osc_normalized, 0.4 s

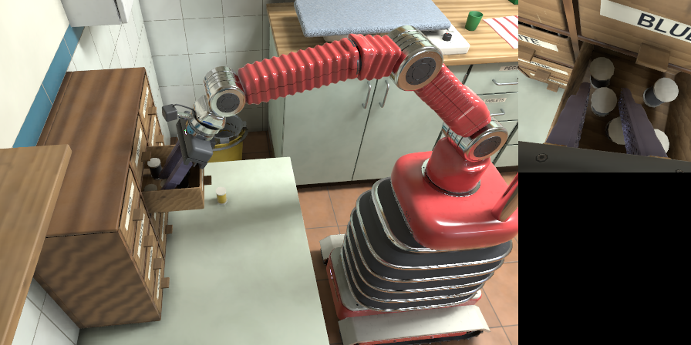R 853 140 266, 56 10 -82, 17 -99 0, 37. Camera 692 763 963, -6 -67 -74, -100 10 -1

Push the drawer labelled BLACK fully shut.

[-0.030, -0.004, 0.137, 0.000, 0.000, 0.000, 0.42]
